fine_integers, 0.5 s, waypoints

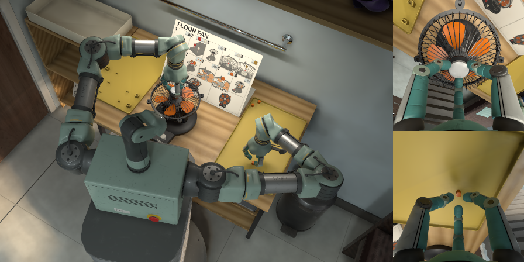R 322 -381 830, 0 0 -100, -77 63 0, 21, tips 0 -19 147, 16 9 146, -16 9 146. L 485 -12 979, 0 0 -100, 78 -63 0, 35, tips 0 27 146, 22 -12 146, -22 -12 146. Base. Camera -461 -213 2167, 54 6 -84, 18 -98 5
32240,-38100,82960,13469,-28379,0,2125,0,-1883,14670,1604,901,14618,-1623,919,14614,48468,-1249,97947,-28305,-13520,14,3483,0,2663,14625,2186,-1211,14619,-2153,-1193,14635,0,0,0

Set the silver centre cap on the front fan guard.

32196,-38080,82986,13328,-28425,-13,2176,0,-1896,14614,1634,956,14609,-1648,947,14628,48502,-1256,97849,-28311,-13520,-17,4021,0,2919,14618,2410,-1321,14614,-2368,-1303,14645,-44,22,0
